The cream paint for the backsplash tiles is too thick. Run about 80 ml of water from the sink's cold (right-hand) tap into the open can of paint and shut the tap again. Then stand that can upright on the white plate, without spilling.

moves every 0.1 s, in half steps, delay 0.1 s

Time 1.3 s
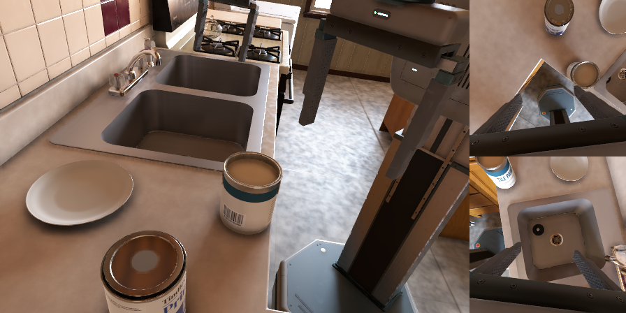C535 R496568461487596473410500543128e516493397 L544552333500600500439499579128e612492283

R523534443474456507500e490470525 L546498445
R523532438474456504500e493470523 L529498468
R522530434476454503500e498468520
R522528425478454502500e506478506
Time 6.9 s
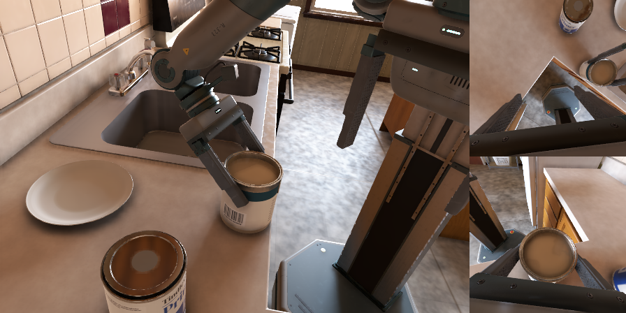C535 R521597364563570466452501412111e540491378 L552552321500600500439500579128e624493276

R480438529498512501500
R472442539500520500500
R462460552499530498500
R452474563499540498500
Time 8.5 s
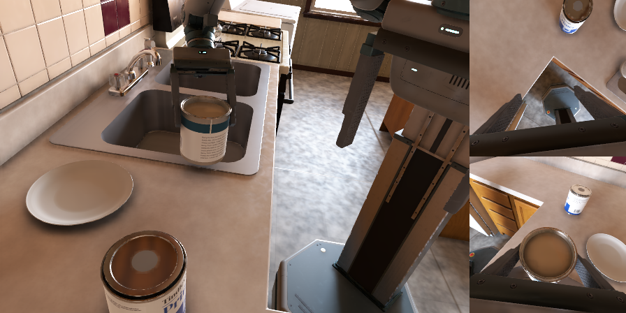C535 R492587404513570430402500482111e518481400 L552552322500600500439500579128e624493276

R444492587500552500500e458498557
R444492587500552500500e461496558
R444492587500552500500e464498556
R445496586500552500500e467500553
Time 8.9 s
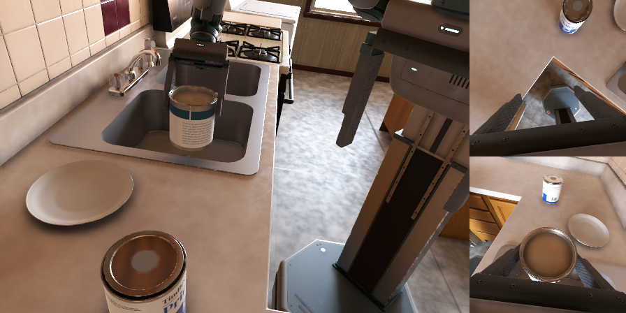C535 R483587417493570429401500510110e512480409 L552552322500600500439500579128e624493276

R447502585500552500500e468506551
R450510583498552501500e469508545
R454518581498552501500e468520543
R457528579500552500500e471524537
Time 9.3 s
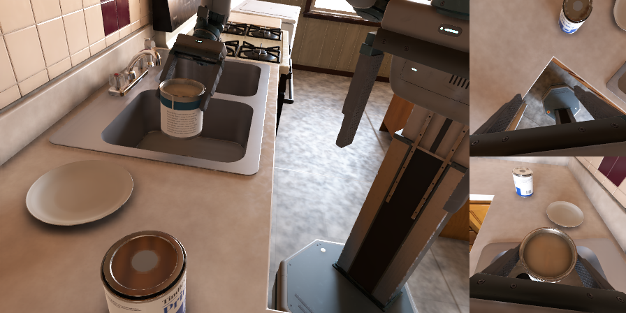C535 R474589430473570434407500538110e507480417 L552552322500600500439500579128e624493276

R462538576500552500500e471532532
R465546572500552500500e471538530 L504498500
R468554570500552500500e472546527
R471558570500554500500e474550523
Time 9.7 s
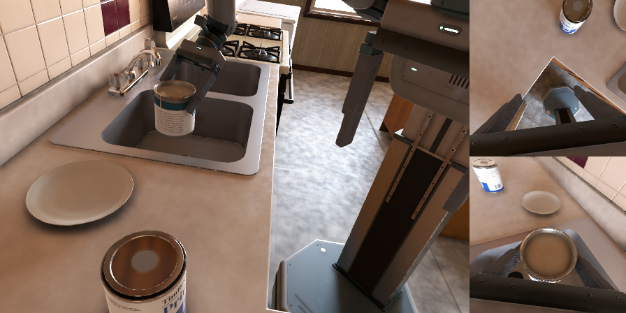C535 R467596441455569444422500562110e502485423 L552552322500600500439500579128e624493276

R473560569500552500500e476552522
R475560570500552500500e478552518
R475560570500552500500e483560511
R475560570500554500500e492576484
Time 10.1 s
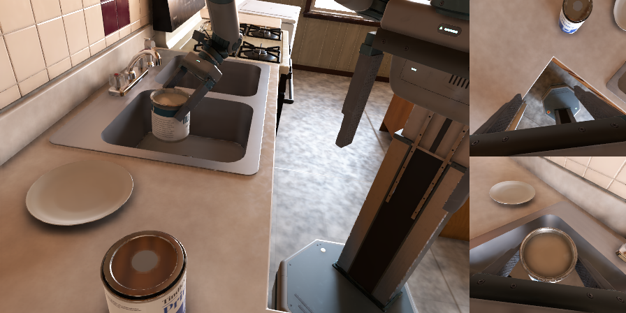C535 R462607452441569459443500582110e498493427 L552552322500600500439500579128e624493276

R475560570500552500500e501590460
R474560568500552500500e511602441
R472560572500548500500e514616444 Le497500502
R469560578500544500500e515618455 Le497500502
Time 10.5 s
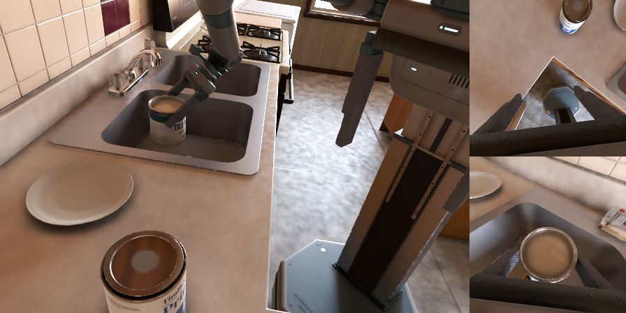C535 R457618463432570477468500595110e496506423 L552552322500600500439500579128e624493276

R466556581500534500500e505596485
R464550579501524502500
R466542571501514502500
R472538557501508502500
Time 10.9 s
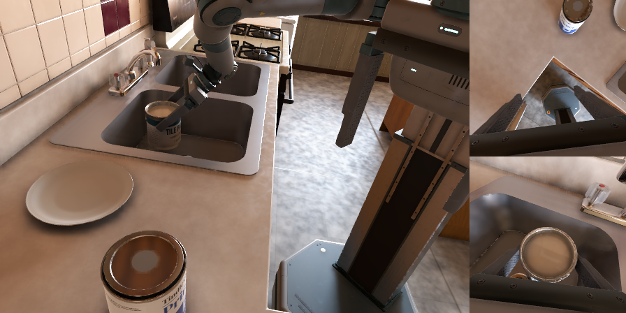C535 R451628476429570490486500599110e497522420 L552552322500600500439500579128e624493276

R483534537
R493530519
R501522506
R504514502
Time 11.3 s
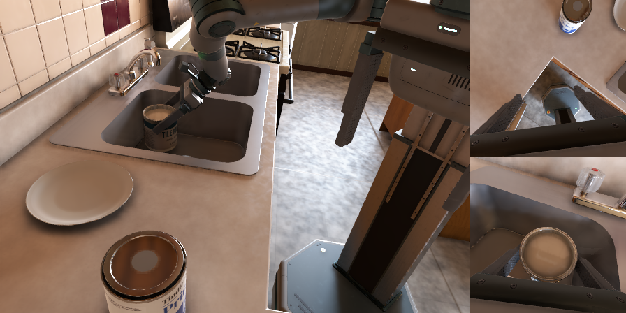C535 R448635482429570492488500599110e495530425 L552552322500600500439500579128e624493276

hold
R504498500
hold
hold
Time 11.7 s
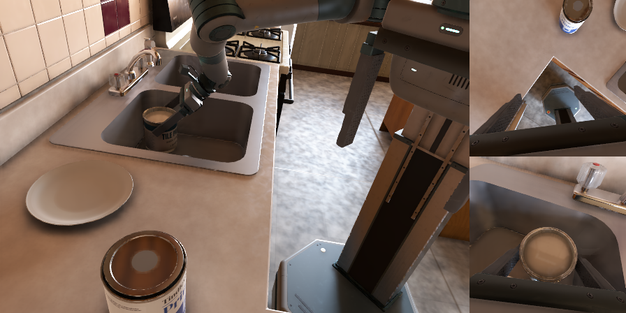C535 R448636482428569491489500599111e495532426 L552552322500600500439500579128e624493276

hold
R504492500500500500500
hold
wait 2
R504490500
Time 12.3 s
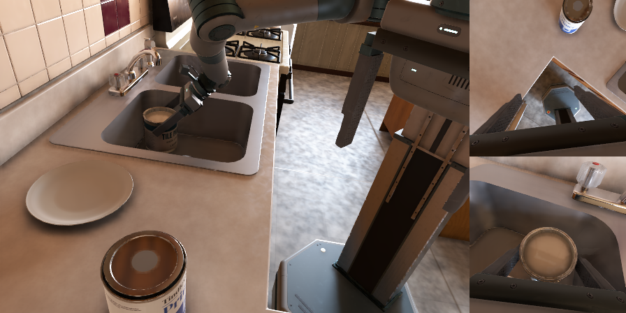C535 R448636482429569491489501599110e495532426 L552552322500600500439500579128e624493276

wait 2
R504490500500500500500
R504490500500500500518
R503496501
hold
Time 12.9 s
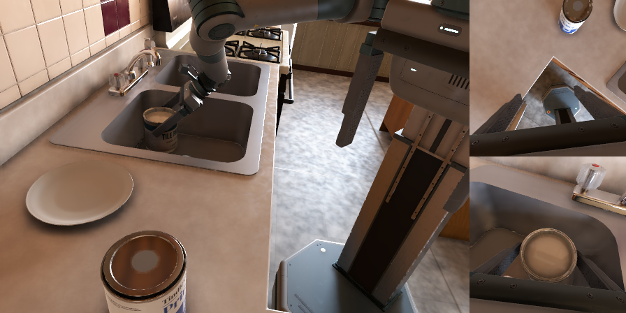C535 R448636482429570491489501599128e495531426 L552552322500600500439500579128e624493276

R507500500501500502500
R514492500
R533474503
R553454505
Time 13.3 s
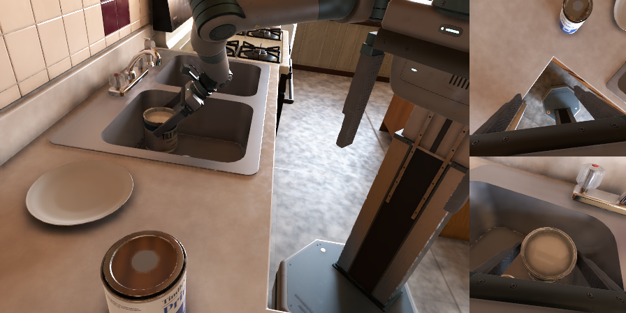C535 R449636482428569492489500599128e495532426 L552552322500600500439500579128e624493276

R568436507
R576424509502502499500
R575416510501504494500
R569410509501508487500
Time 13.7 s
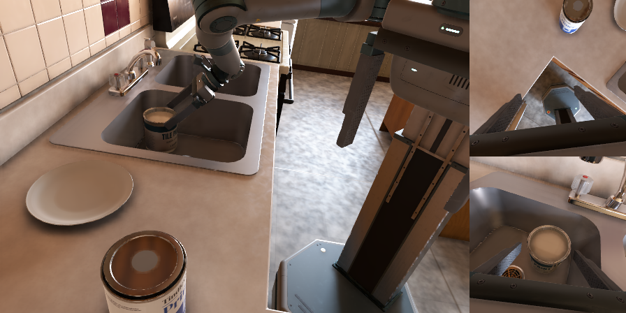C535 R459626483428569492489500599128e495527424 L553552322500600500439500579128e624493276

R557404509501514478500
R548398512501522471486
R535400530500528469500
R524410549499532472485
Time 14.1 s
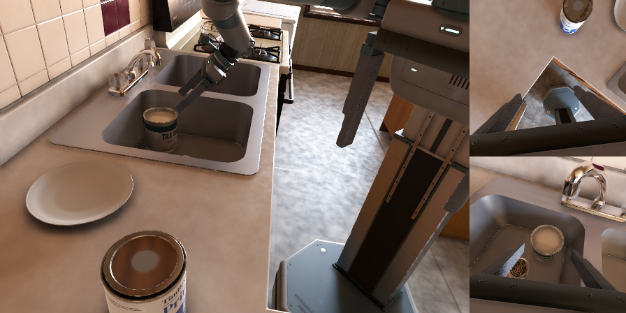C535 R467612484436577498497500600114e497512421 L552552322500600500439500579128e624493276

R507428578501534478500e510378539
R493446606499536484486e496408566
R482460629500536488500
R474468644499538491500
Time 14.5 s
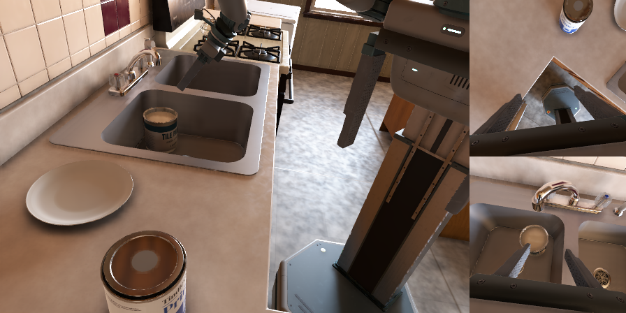C535 R468601496446584508515500599085e499491425 L553552322500600500439500579128e624493276

R466472646499536494500
R457472645500534496500
R439474633501528497500e485472601
R419476619501522497500
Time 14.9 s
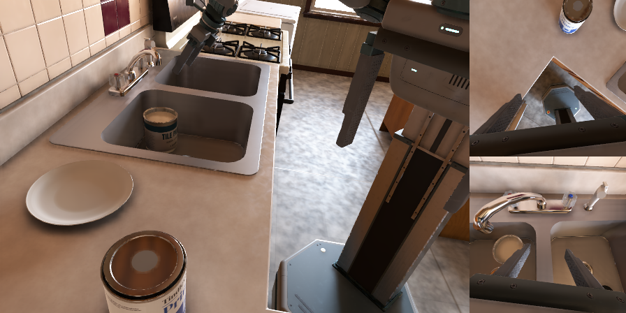C535 R463597518452586516533500594085e496484441 L552552322500600500439500579128e624493276

R397480600502516499500
R382482583
R374486570
R372492559
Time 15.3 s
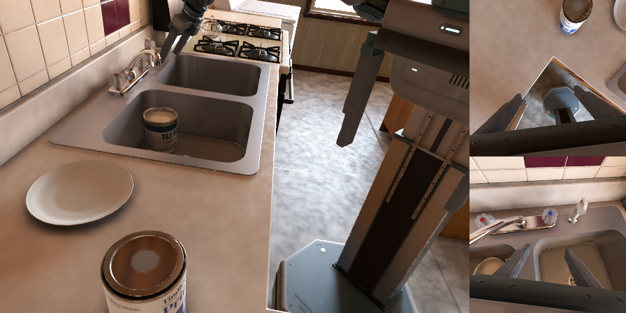C535 R447595534455587520541500591085e494481457 L552552322500600500439500579128e624493276

R382510553
R397532546
R415556537
R433570528
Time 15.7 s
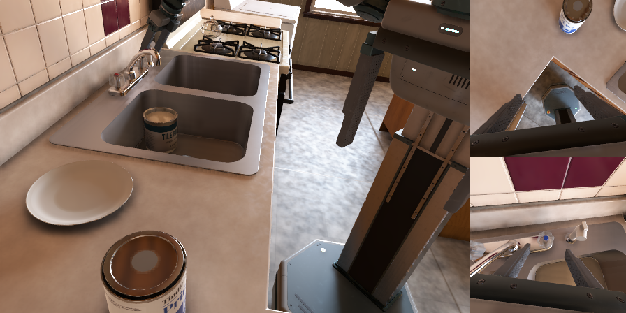C535 R429597543455587521542499591085e492487467 L552552322500600500439500579128e624493276

R452568518
R469556510
R483536506
R493518504
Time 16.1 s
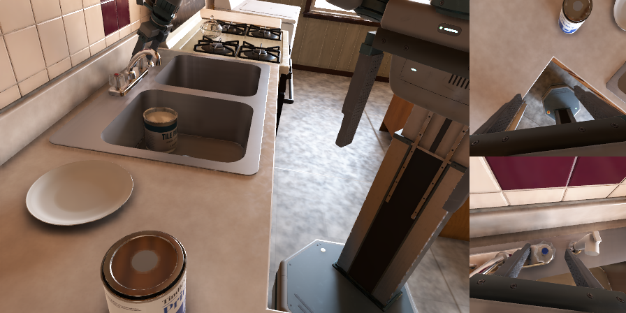C535 R420607546455587521542499591085e489499473 L552552322500600500439500579128e624493276

hold
R502500499498500501460
R503498498498500501460
R503498498500500500460
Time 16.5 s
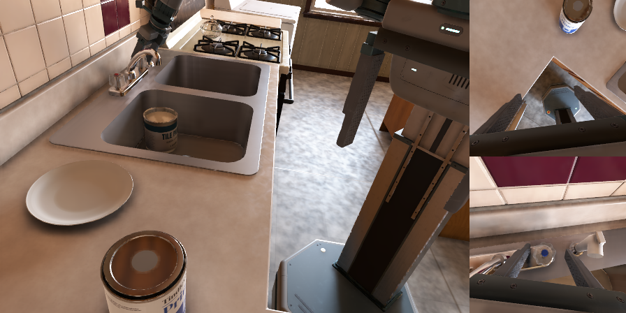C535 R419609547455587521542500591070e488502474 L552552322500600500439500579128e624493276

R506496506502500499479
R508496509
R509496511
hold
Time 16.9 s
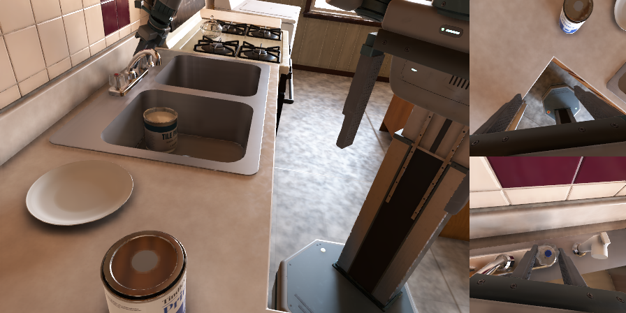C535 R419609545454587520541501591049e488502474 L552552322500600500439500579128e624493276

R510496512
R509496511 L504498500
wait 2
R506496506503488501500
R503496501503474501500
R502496499503460501500
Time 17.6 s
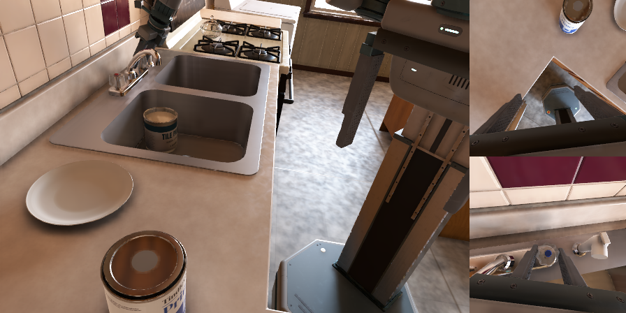C535 R419609545454587520541501591049e488502474 L552552322500600500439500579128e624493276

R503496498503454501500
R504496500502452499500
R504496500502454499500
R506496501502466499500 L503500501
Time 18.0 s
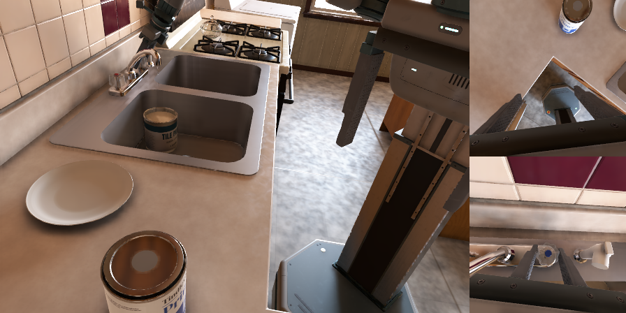C535 R418609545451586510521500598049e489501480 L552552322500600500439500579128e624493276

L503498501
hold
R504496502
hold
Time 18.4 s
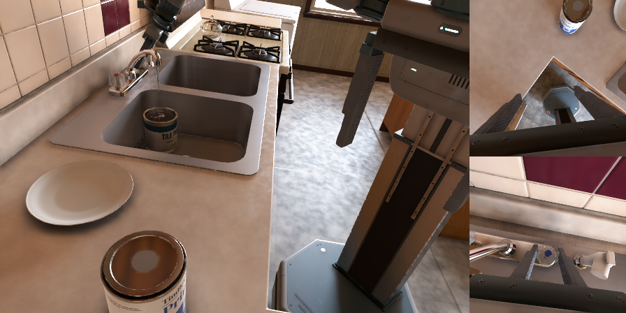C535 R418609544450587504508500600049e490501483 L552552322500600500439500579128e624493276

hold
hold
hold
hold
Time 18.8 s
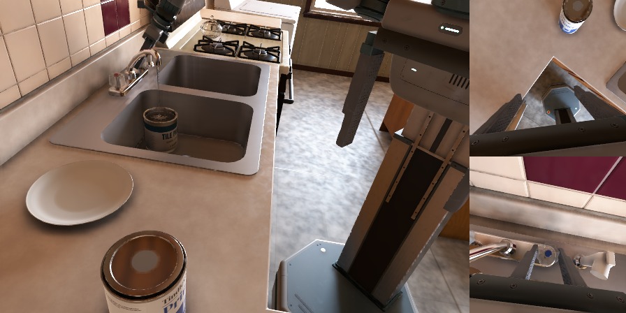C535 R418609544450587504508500600049e490501483 L552552322500600500439500579128e624493276

hold
hold
hold
hold
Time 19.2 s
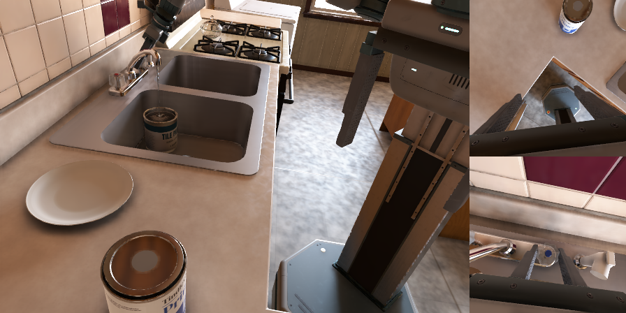C535 R418609544450587504508500600049e490501483 L552552322500600500439500579128e624493276

hold
R504496502501496502500
hold
hold
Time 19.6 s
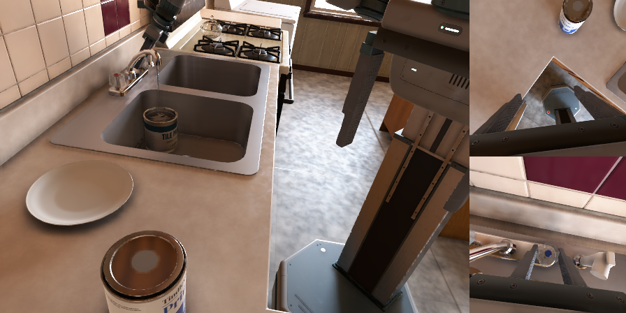C535 R418609544450587504508500600049e490501484 L552552322500600500439500579128e624493276

hold
L504498500
hold
hold
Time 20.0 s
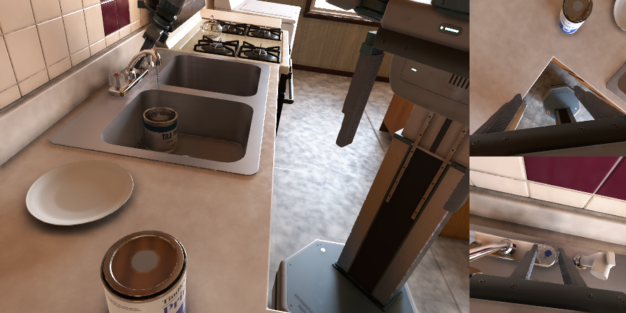C535 R418609544450586503507500600049e490501484 L552552322500600500439500579128e624493276

hold
hold
hold
hold
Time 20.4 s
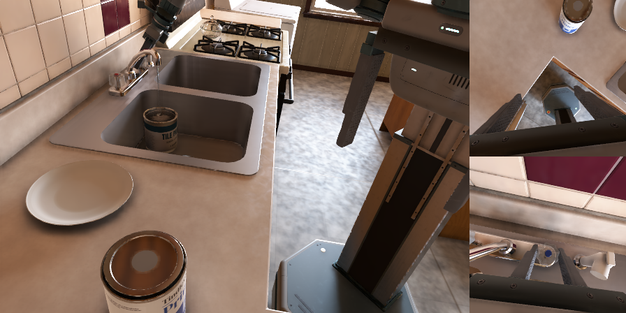C535 R418609544450586503507500600049e490501484 L552552322500600500439500579128e624493276

hold
hold
hold
hold
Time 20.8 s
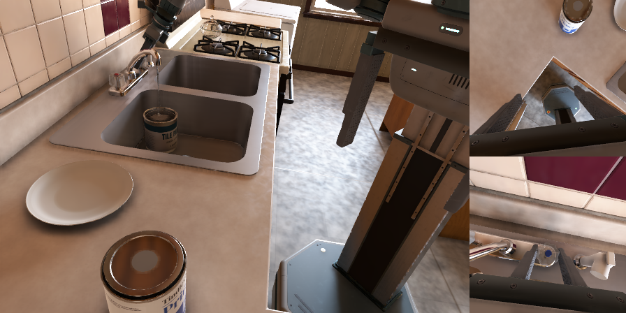C535 R418609544450586503507500600049e490501484 L552552322500600500439500579128e624493276

hold
hold
hold
hold
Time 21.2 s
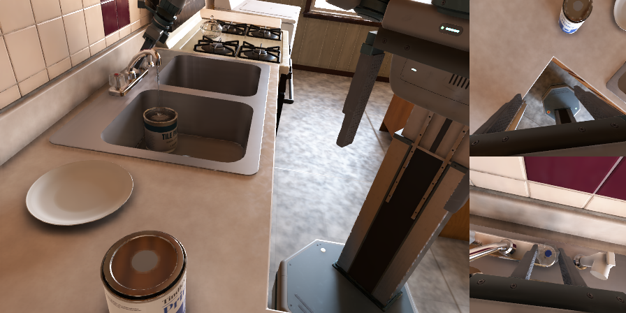C535 R418609544450586503507500600049e490501484 L552552322500600500439500579128e624493276

hold
hold
hold
hold
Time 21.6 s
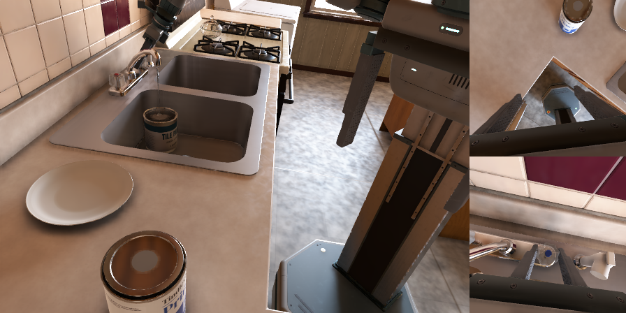C535 R418609544450586503507500600049e490501484 L552552322500600500439500579128e624493276

R504496502500500500500
R504496502500512500500
R505496504500524500500
R504496507500538500500
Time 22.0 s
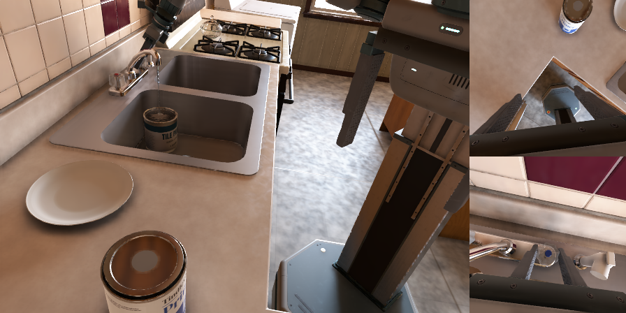C535 R418609544450586503507500600049e490501484 L552552322500600500439500579128e624493276

R504496507500546500500
R504496507500548500500
R504496507501548502500
R506496506503542501500
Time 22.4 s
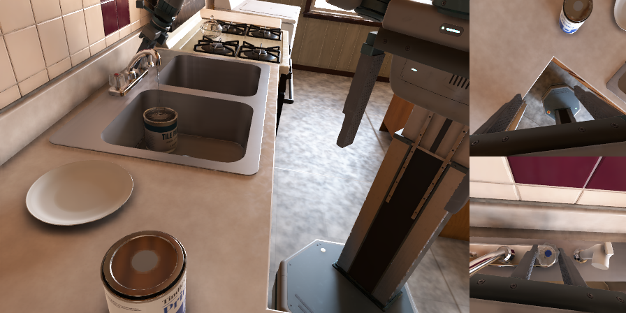C535 R418609545452587513527501596049e489501478 L552552322500600500439500579128e624493276

R505496504503536501500
R505496504503524501500
hold
hold
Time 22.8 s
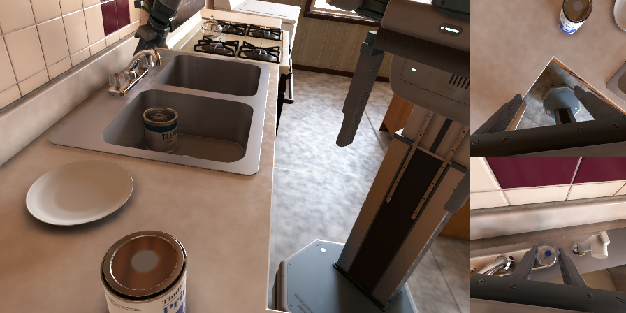C535 R419609545455587521543500590050e488502473 L552552322500600500439500579128e624493276

hold
hold
hold
hold
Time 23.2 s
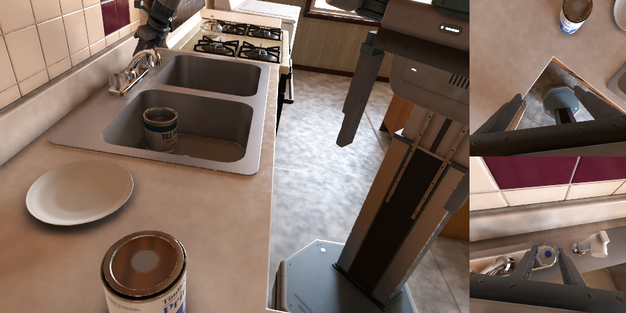C535 R419609545455586522544500590049e488502472 L552552322500600500439500579128e624493276

hold
hold
hold
hold
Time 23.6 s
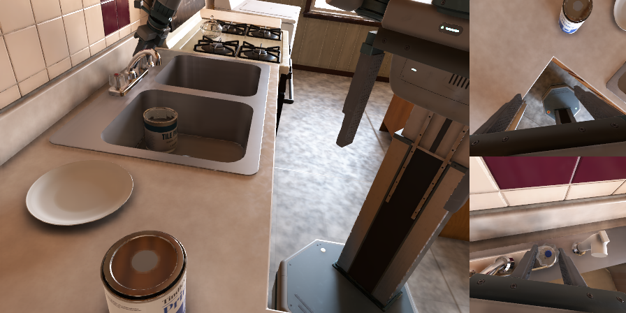C535 R419609545455586522545500590049e488502472 L552552322500600500439500579128e624493276

hold
hold
hold
R506496501500508500536
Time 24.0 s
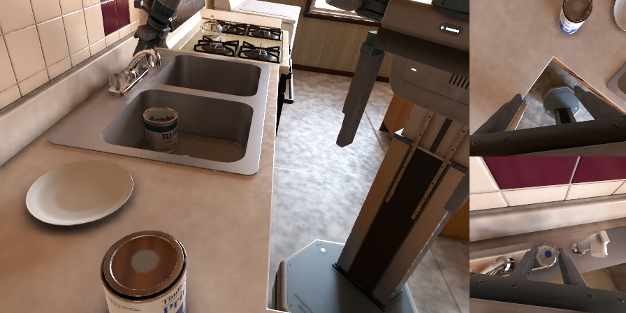C535 R419609545455586522545500590049e488502472 L552552322500600500439500579128e624493276

hold
hold
hold
R503498498
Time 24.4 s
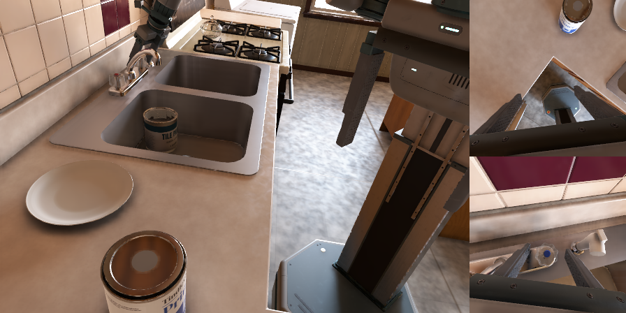C535 R419609546456587523547500588085e488503472 L552552322500600500439500579128e624493276

R508490497
R513478494e505478490
R526454489
R539430480
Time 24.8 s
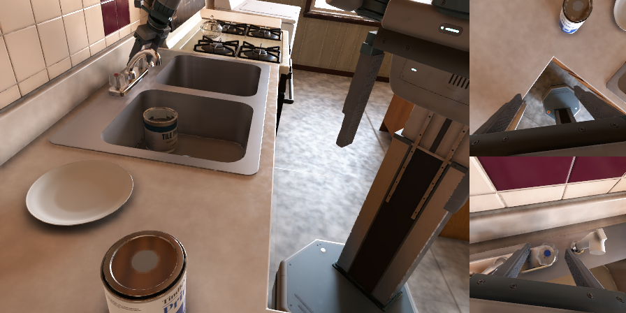C535 R419608546456587524548500588085e488502471 L552552322500600500439500579128e624493276

R559420470
R578420463500498500500
R599442455
R618466452502494499514
